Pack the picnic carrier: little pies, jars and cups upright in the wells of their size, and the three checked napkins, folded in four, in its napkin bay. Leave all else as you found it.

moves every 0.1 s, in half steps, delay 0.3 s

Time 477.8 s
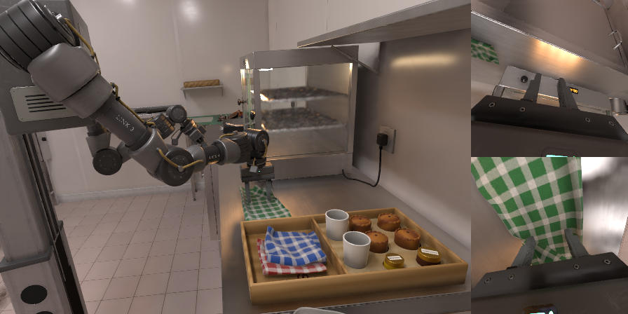C517 R513616481502600500400502493065e452561431 L470589548557581514477500597033e375579510

R509506500499500497507
R512506500
R510506499498500499508
R510506499
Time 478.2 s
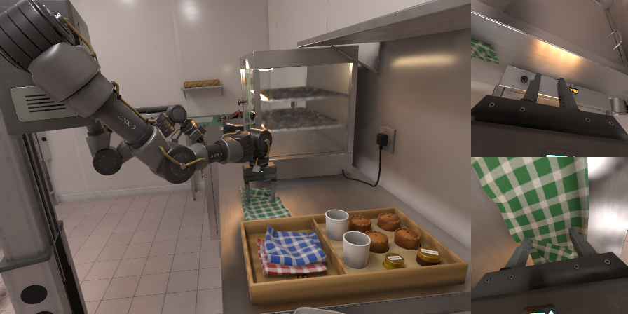C517 R514616481501600500400501493081e454559431 L470589548557581514477500597033e375579510

R509506500
R507504499501500498500
hold
hold
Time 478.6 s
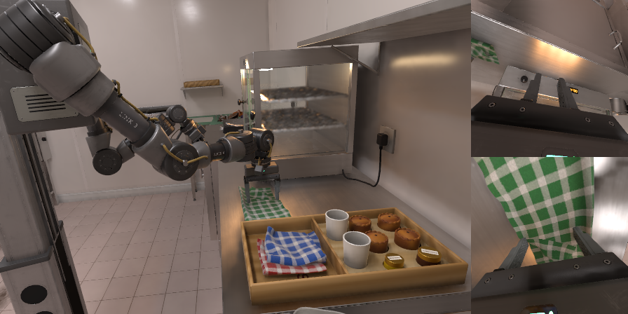C517 R516616482501600500400501493090e456558432 L470589548557581514477500597033e375579510

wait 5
R503500499
R503494499501500498500
R503484499
R498476499503500499490
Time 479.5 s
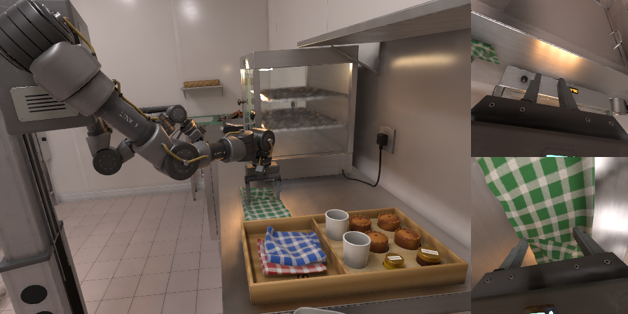C517 R517616482501600500400501493090e456557432 L470589548557581514477500597033e375579510

R490474501503500499485
R482476504505500498465
R475478504
R473480503504500497469
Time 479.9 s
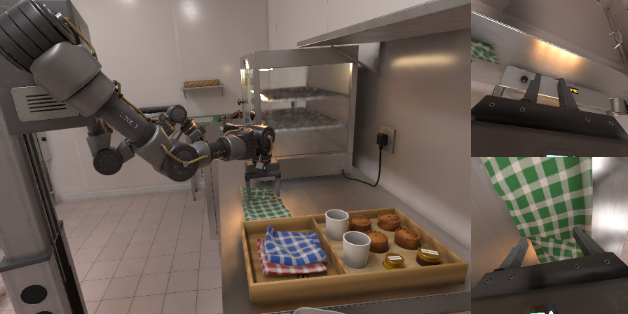C517 R517613482502600501400502493090e455558432 L470589548557581514477500597033e375579510

R475484504504500497500
R483490502
R490496501502500501500
R497498501
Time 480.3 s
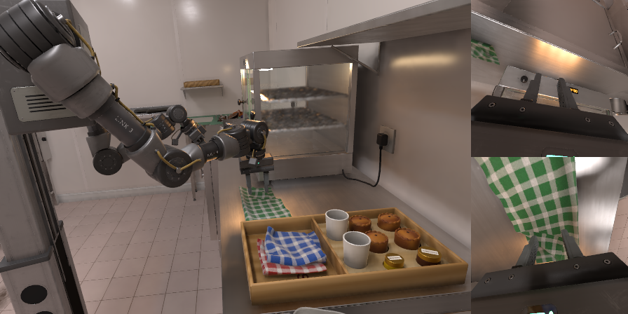C517 R512608482504600504400504493045e451561431 L470589548557581514477500597033e375579510

hold
hold
R501500498 B500500501
R501500494 L497500501 B500500504
R502500492500502500500 L494500506500498500500 B500500507
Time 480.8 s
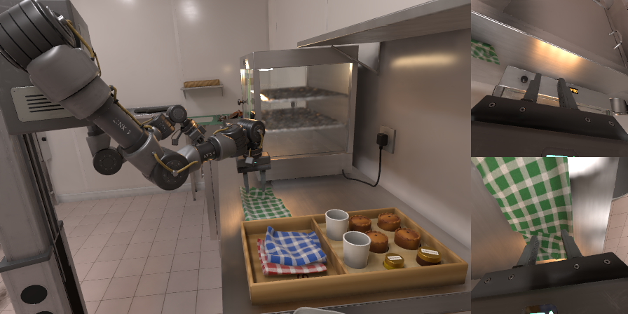C517 R510607483503600506400504493045e449563430 L470589548557581514477500597033e375579510

R501500489 L491500509 B500500511
R503500486500504500500 L489500512500496500500 B500500515
R505500480500504500500 L487500511 B500500518
R506500474500506500500 L487500511500496500500 B500500519
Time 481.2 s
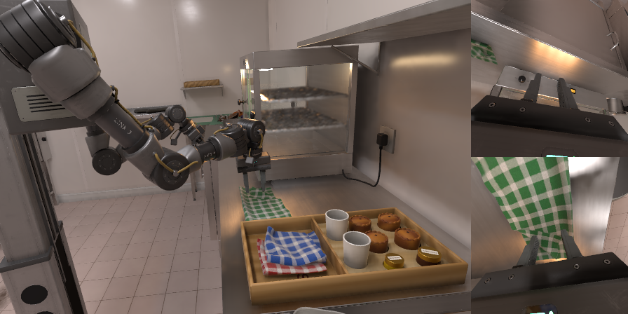C517 R510607484503600506400504492045e449563431 L468589550557581515475500597033e374579510

R506500466500506500500 L491500506 B500500520
R509500463500508500500 L495500504 B500500521
R511500462500508500500 L496498502 B500500521
R510500461500508500500 B500500520
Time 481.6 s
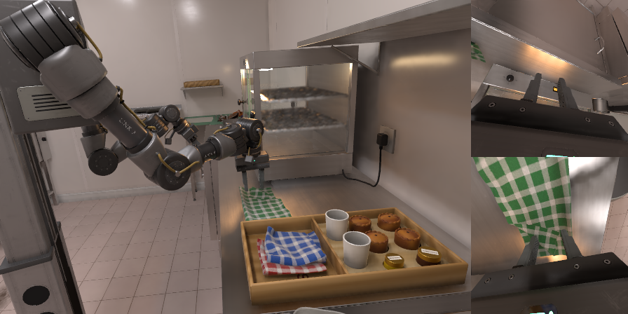C517 R509607487503600506401504490045e449564433 L459589558556581519467500595033e370579509

R510500458498508499500 L502500501 B500500518
R509500460498508499500 L504500498 B500500516
R509500464500508500500 L506500495 B500500513
R509500469500506500500 L508500493500502500500 B500500510
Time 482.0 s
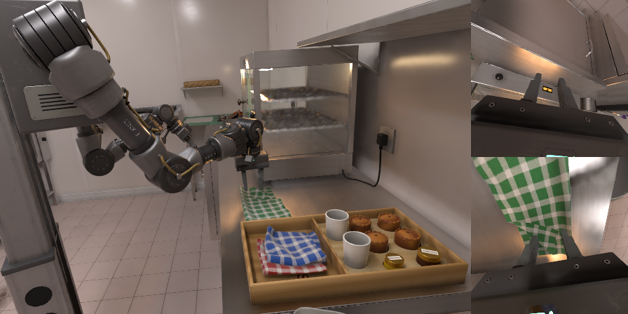C517 R509607488503600506401504489045e450566434 L452589563554581523462500592033e367579508

R508500473500506500500 L512500491500504500500 B500500506
R506500479 L515500491500504500500
R504500483499504502500 L513500490
R503500487 L509500492500502500500
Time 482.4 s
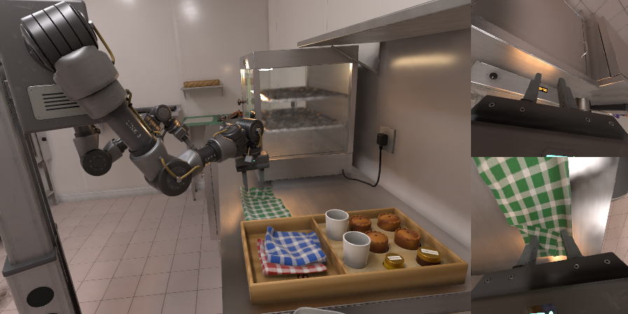C517 R509607486504600506401504491045e450568433 L449589566554581524459500591033e364579510

R502500491500502500500 L507500495
hold
hold
hold
